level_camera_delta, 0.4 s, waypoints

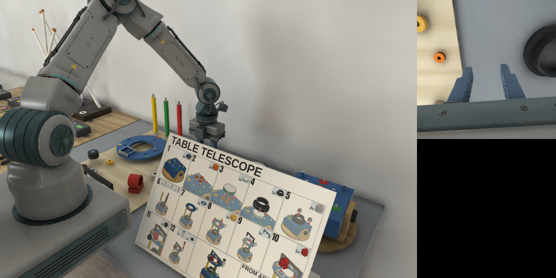R -1 531 933, 0 100 0, 83 0 -55, 39. Base. Camera 619, 0 45 89, 100 -1 0

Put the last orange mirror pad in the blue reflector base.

R428535556500500500500 B500500500
